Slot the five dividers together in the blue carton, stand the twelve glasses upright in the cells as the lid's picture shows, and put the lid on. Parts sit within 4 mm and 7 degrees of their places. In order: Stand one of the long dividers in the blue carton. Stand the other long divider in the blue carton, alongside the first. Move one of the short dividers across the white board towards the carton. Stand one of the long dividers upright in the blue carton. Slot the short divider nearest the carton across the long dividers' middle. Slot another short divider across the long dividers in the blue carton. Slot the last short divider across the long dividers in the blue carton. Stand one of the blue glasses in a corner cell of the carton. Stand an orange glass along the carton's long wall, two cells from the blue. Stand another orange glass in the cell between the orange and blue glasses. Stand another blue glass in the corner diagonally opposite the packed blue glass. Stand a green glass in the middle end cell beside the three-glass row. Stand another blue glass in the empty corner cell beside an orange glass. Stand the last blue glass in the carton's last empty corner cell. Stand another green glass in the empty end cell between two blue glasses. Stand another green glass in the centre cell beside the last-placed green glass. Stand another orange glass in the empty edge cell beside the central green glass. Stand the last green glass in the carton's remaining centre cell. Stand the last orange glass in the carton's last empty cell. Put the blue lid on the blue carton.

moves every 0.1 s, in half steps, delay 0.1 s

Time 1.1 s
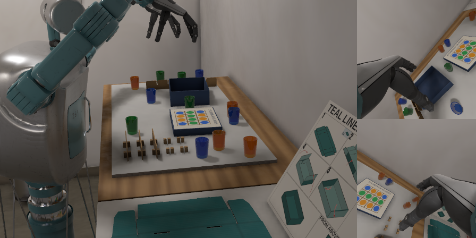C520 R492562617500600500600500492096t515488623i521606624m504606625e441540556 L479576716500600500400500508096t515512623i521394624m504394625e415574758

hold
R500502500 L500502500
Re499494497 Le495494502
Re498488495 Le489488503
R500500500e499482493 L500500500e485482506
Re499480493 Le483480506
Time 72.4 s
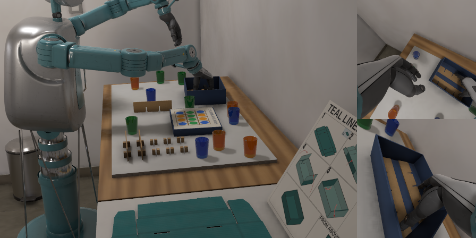C520 R520643718501600493579503561072t515488623i515606624m506544574e454589651 L492592771510571431462438431022t515472624i521435625m504435625e418559827

R498482503501508503500t500512501i500488502
R503484506502514501500t500513501i500488501
R505494507503518499500i500488495
R507500508503520499500t500505499i500490490
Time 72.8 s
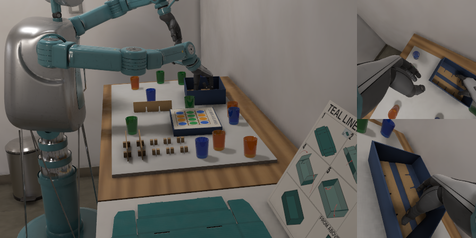C520 R519640719500600494584503555053t515501626i515593626m506544574e454587651 L492592771510571431462438431022t515472624i521435625m504435625e418559827

R506500510502520501500t500501498i500489484
R506500510502520501500t500504494i500497492
R507500508501520498500t500509487i500497492
R505502507501520498500t501511488i500499500
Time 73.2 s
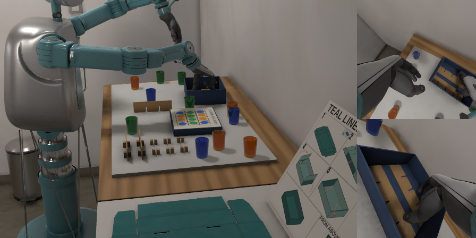C520 R521640721499600496591503542042t516506623i515581612m506544574e454587654 L492592771510571431462438431022t515472624i521435625m504435625e418559827

R505502507503520499500t500506499i500494497m500500498
R507502508503520499500t499498501i500499498m500499500
R507502508503520499500t499501494
R505502507503520499500t499501497i500500501
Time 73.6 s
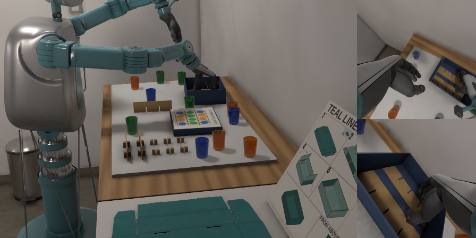C520 R522641722499600497596502528033t516513617i516578609m506543574e454588658 L492592771510571431462438431022t515472624i521435625m504435625e418559827

R504502509503520499500t500498498i500501500
R507500508501520498500t500500498i500500499m500501500
R506500510501520498500t500502499i500497498m500501499
R504500509501520498500t500501497i500500499m500501500
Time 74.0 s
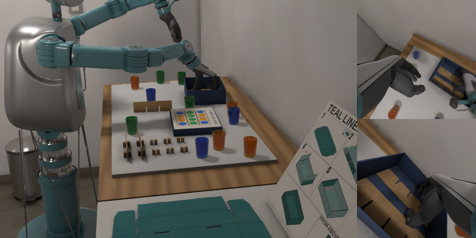C520 R523641725500600499599500512032t515514611i516578608m506544574e454588663 L492592771510571431462438431022t515472624i521435625m504435625e418559827

R503502506503518499500t500501500i500499500
R503502504t501500497i500502501
R502500501500504500500
Rt500500497i500501500
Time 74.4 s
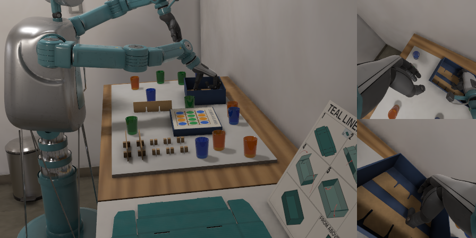C520 R524641725500600500600500504032t516515609i516578608m506544574e454588666 L492592771510571431462438431022t515472624i521435625m504435625e418559827

Rt500500499
hold
R500506500e500496500
R500518500
R502526501
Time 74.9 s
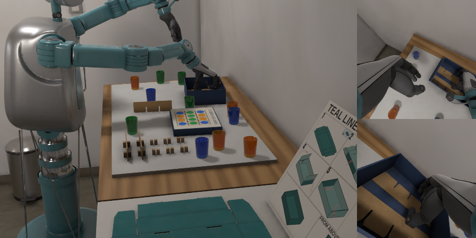C520 R524641725500600500600500503032t516515608i516578608m506544574e454588666 L492592771510571431462438431022t515472624i521435625m504435625e418559827

R502528501
R500520500
R500510500
hold
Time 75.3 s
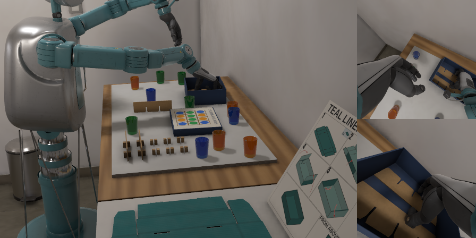C520 R524646726500600500600500503032t516515608i516578608m506544574e454590667 L492592771510571431462438431022t515472624i521435625m504435625e418559827

hold
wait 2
R500502500
hold
R500504500
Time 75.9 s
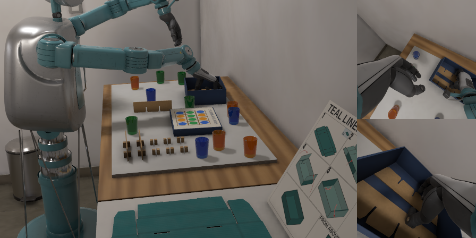C520 R524647726500600500600500503032t516515608i516578608m506544574e454590667 L492592771510571431462438431022t515472624i521435625m504435625e418559827

hold
R498504499
hold
hold
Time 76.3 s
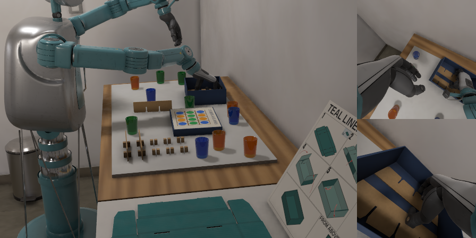C520 R524647726500600500600500504031t516515607i516579608m506544574e454591667 L492592771510571431462438431022t515472624i521435625m504435625e418559827

hold
Rt500504499i500495500
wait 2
Rt501505500i501495500
Rt501504500i501495500
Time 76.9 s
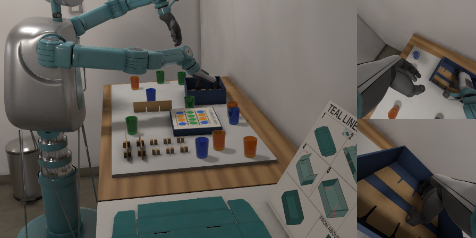C520 R524647725500600500600500503025t516519607i516574608m506544574e454591667 L492592771510571431462438431022t515472624i521435625m504435625e418559827

Rt500501500i500499500
Rt500501499i500498499m500500499
Rt500502498i501496498m500500497
Rt500503499
Rm500500497
Rm500500497
Rm500500497
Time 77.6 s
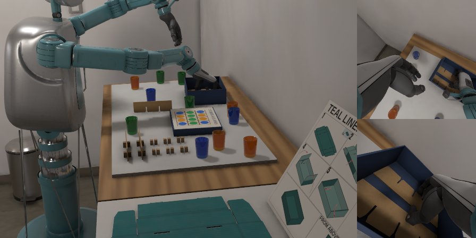C520 R524647725500600500600500503024t517519607i517573607m506544571e454591667 L492592771510571431462438431022t515472624i521435625m504435625e418559827

R502502501m500500497
hold
Ri500496499m500500497
hold
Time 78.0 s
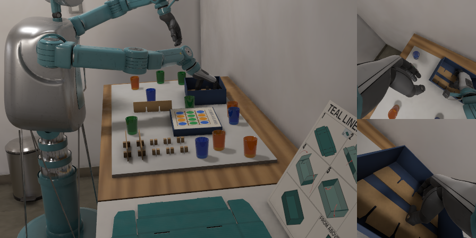C520 R524647725500600500600500503025t516519607i517573607m506544567e454591667 L492592771510571431462438431022t515472624i521435625m504435625e418559827

hold
R500494500
R500488500
R500482500
R500482500
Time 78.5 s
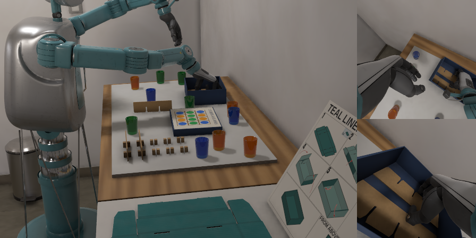C520 R524646725500600500600500503024t516519607i516573608m506544566e454590667 L492592771510571431462438431022t515472624i521435625m504435625e418559827

R500482500
R500482500
R500476500
R500470500
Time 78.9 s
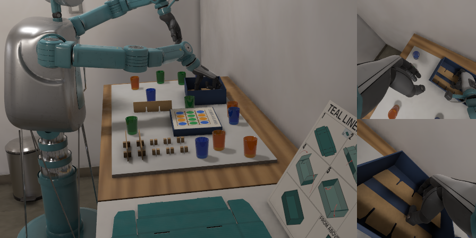C520 R524642726500600500600500503024t516519607i516573608m506544565e454588666 L492592771510571431462438431022t515472624i521435625m504435625e418559827

R500464500
R500460500
R500458500
R500458500
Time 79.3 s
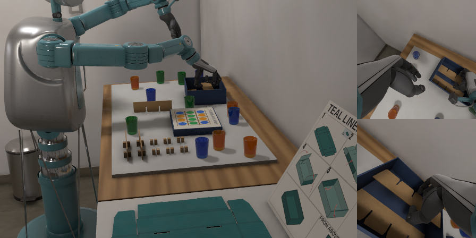C520 R524634726500600500600500503024t516519607i516573608m506544565e455584666 L492592771510571431462438431022t515472624i521435625m504435625e418559827

R500458500
R500464500
R500476500
hold
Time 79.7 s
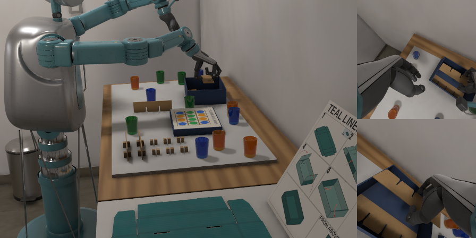C520 R524626725500600500600500503024t516519607i516573608m506544565e455581666 L492592771510571431462438431022t515472624i521435625m504435625e418559827

hold
hold
R500480500500498500500
R496458500500496500500e499472493
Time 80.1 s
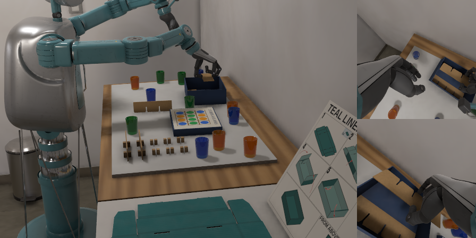C520 R524625725500600500600500504024t516519607i516573608m506544565e455580666 L492592771510571431462438431022t515472624i521435625m504435625e418559827

R489446496500490496500
R480450491499482493500
R476464489502476492500
R474480490502474492500
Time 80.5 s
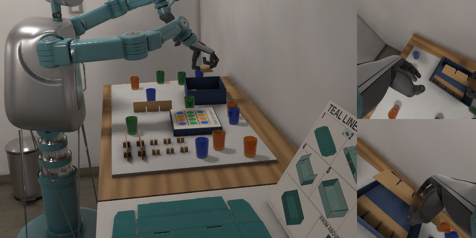C520 R520615724504600501599495516024t516519607i516573608m506544565e455575658 L492592771510571431462438431022t515472624i521435625m504435625e418559827

R474490490502474492500
R474490490502474492500
R475490488502474492500
R473490487502474492500
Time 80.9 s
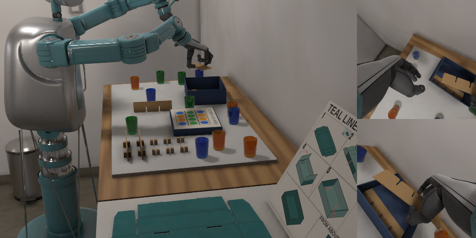C520 R515612722511599504593489534024t516519607i516573608m506544565e454576647 L492592771510571431462438431022t515472624i521435625m504435625e418559827

R473490487504474493500
R474490490504474493500
R474490490505474491500e487502454
R475490488507474492500e486500455
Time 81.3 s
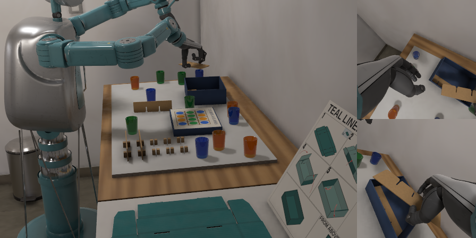C520 R510610720515599508586483549024t516519607i516573608m506544565e452577640 L492592771510571431462438431022t515472624i521435625m504435625e418559827

R476490486506474494500
R475488488506472494500
R474490490506472494500
R475490488506474494500 L499502497
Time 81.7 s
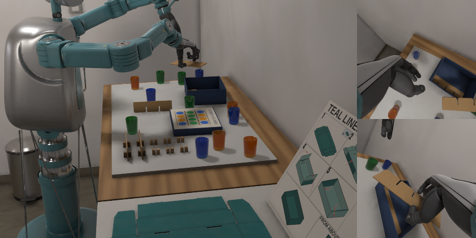C520 R505608718518597515573476564024t516519607i516573608m506544565e449578630 L492592771510571431462438431022t515472624i521435625m504435625e418559827

R476490486506474494500 L492500482495502504500
R476490486508474493500 L486500463493502508500
R475490488507474495500 L482498446491502511500
R475492488507474495500 L480498438490504513500
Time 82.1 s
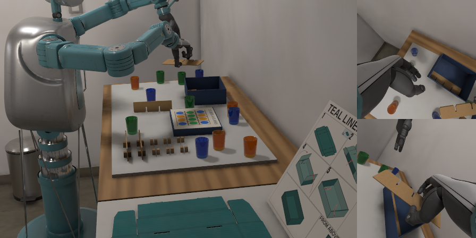C520 R500606716519595524559470575024t516519607i516573608m506544565e445580623 L490592765506569428464435434022t515472624i521435625m504435625e419559826

R475490488507474495500 L478498437488504514500
R476490486509474496500 L478498437488504514500
R477490487508474498500 L478496437488502514500
R476490489508472498500 L478498437488502514500e517496473
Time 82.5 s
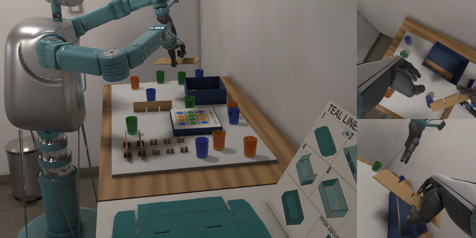C520 R494604713517593532543463583024t516519607i516573608m506544565e442582617 L485592752498563423469426440022t515472624i521435625m504435625e423560821

R476490489509472496500 L478500437488502514500
R477490487509474496500 L478498437488502514500
R476492486508474498500 L476498436488502514500
R476492489508474498500e492512493 L478498437489502512500
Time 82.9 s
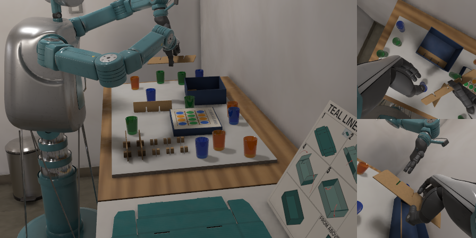C520 R489601711513590541525457587024t516519607i516573608m506544565e439586614 L480591738491556418476418447022t515472624i521435625m504435625e427560815

R480492491508476498500 L478498444489502512500
R484494491507482499500 L482498454491500511500
R491498495504490500500 L491500475
R497498498500496500500 L499500490
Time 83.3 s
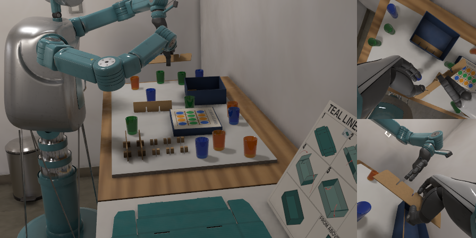C520 R485600709507588548511452587024t516519607i516573608m506544565e438588613 L476590727486549414483413453022t515472624i521435625m504435625e430561810

L500500500
hold
hold
L502508488498500499500
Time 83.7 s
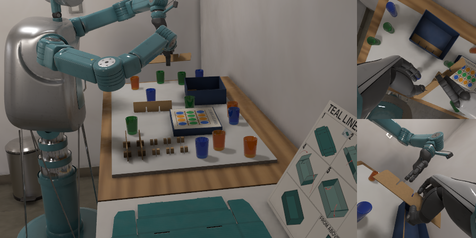C520 R485600709506588547511452587024t516519607i516573608m506544565e438589613 L476590727486549414483413453022t515472624i521435625m504435625e430561809

L503516474
L502520464498500499500
L499520465
L497518469
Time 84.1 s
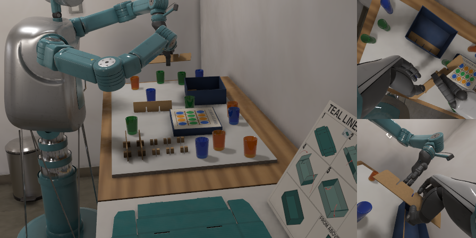C520 R485600709506588547511452587024t516519607i516573608m506544565e438589613 L476594720487548413482413454022t515472624i521435625m504435625e432563805

L496516475t500497500i500502500m500502500
L497514477t500495500i500504500m500504500
L497512480m500504500
L498508487t500496500i500504500m500504500
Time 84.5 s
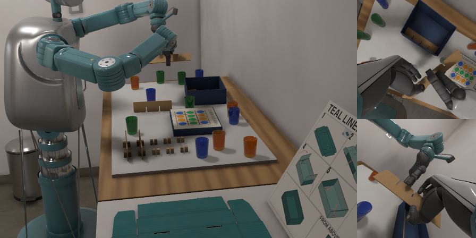C520 R485600709506588547511452587024t516519607i516573608m506544565e438589613 L475597716487548413482413454016t515469624i521437625m504437625e433564803

L498502495t500496500i500504500m500504500
Li500504500m500504500
Lt500496500i500504500m500505500
Lt500496500i500504500m500505500
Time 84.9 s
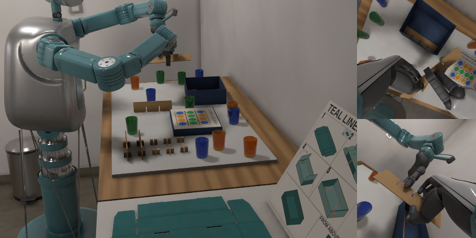C520 R485600709506588547511452587024t516519607i516573608m506544565e438589613 L475597715487548413482413454006t515464624i521442625m504443625e434564802

Lt500496500i500504500m500505500
Lt500496500i500505500m500505500
Lt500501500i500505500m500501500
Lt500497499i500501499m500501499
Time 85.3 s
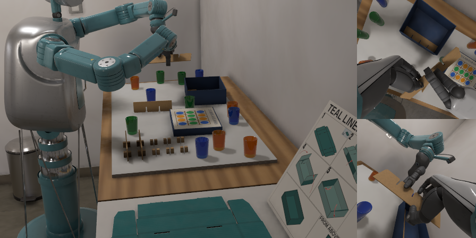C520 R485600709506588547511452587024t516519607i516573608m506544565e438589613 L475597715487548413482413454001t515462625i521446626m504447626e434564802

Lt501491497i499503498m500502498
Lt501485495i499505497m500503498
Li499506497m500504498
Rt500502499i500498500m500500499 Li500507497
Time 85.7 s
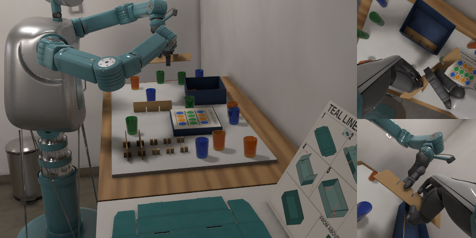C520 R485600709506588547511452587024t516519607i516573608m506544565e438589613 L475597715487548413482413454000t515460624i521447625m504446625e434564802

Rt500501500i500499500m500500499 Lm501505498
Rt500499500i500501500m500500501
Rt499498500i500502499m500500501
Rt499497500i500503500
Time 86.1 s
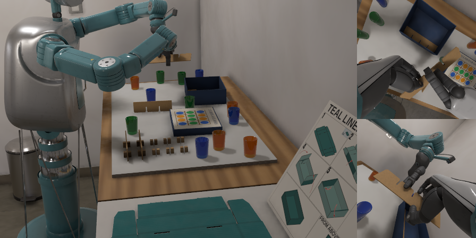C520 R485600709506588547511452587026t516519607i516574608m506544566e438589613 L475597715487548413482413454000t515460624i521447625m505447625e434564802

Rt499496501i499503500
Rt500494504i499506505m500500503
Ri499505504m500499505
Rt500497503m500500506
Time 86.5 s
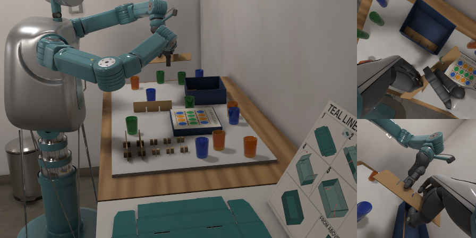C520 R485600709506588547511452587034t516513610i515580611m506544568e438589613 L475597715487548413482413454000t515460624i522447625m505447625e434564802

Rm500500505
Rm500500504
hold
hold
R498490495
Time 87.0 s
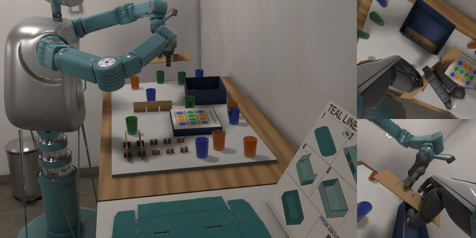C520 R485600709506588547511452587035t515512611i515581612m506543574e438589613 L475597715487548413482413454000t515460624i522447625m505447625e434564802

R498478487
R499466481
R497460480t500498504i500503505 L501500503
R498466483t500494510i500508513 L503490520
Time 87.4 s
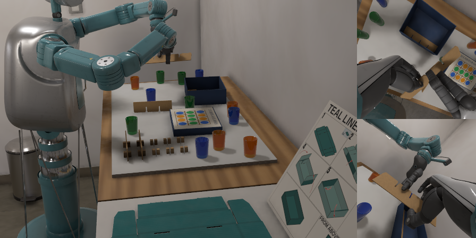C520 R484594706507588547511452587035t515512611i515581612m506543574e437586611 L475597715487548413482413454000t515460624i522447625m505447625e434564802

R499474486t500488513i500512513 L508478543500502500500
R499482490t498484509i500512508 L518472570504506497500e485484531
R498488495t500484503i501512501 L529476587509510496500e483482530
R500492496t502488500i501511499 L538494588516518493500
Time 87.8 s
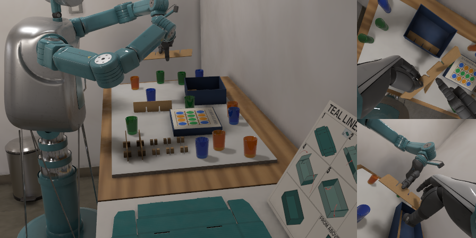C520 R484590704506588547511452587054t515500624i515594625m506543574e436585611 L477594723485549414481413454000t515460624i522447625m505447625e432562806

R500492496t501493499i500508498 L548512582521524491500
R500492496t500496499i500504499 L552522575522526489500
R498492495 L550526571521526487500
R498492495 L550528571522526485500
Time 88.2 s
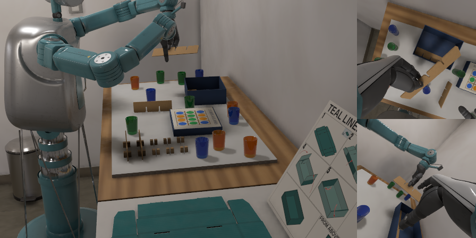C520 R484588703506588547511452587071t516489623i515605624m506543574e436584611 L486595741476561424468421447000t515460624i522447625m505447625e431561807

R500490496 L550526571521526482500
R500492496 L549526568521526482500
R500494500 L548528570520526481500
R509508512497504498500 L542526569520526481500
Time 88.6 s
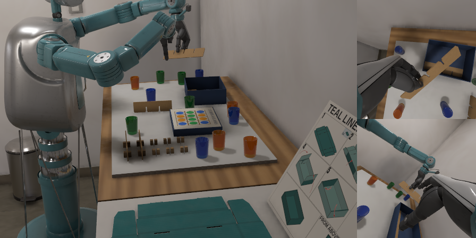C520 R484586702507588547511452587072t515487623i515606624m506543574e436583610 L497602759471576442447436444000t515460624i522447625m505447625e433563804

R521522528490512497500e514486517 L535522568520526481500e499500511
R535538547483520497500 L526518565520524481500e490498522
R546548562479524497500 L516514562520524481500e487498532
R552556568476526498500 L504512559520524481500
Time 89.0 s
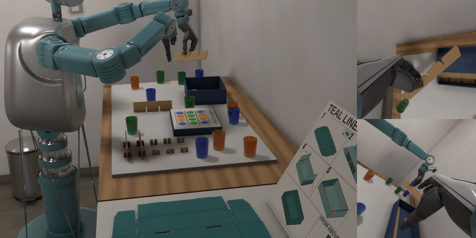C520 R489592709512591539519460590072t515487623i515606624m506543574e441580617 L504607773472587459429452447000t515460624i522447625m505447625e431563808

R555558570476530498500 L494508556520524481500
R554558571475530500500 L483504550522524480500
R556558572475530500500 L477500549522524480500
R556558572477532501500 L474500550521524479500
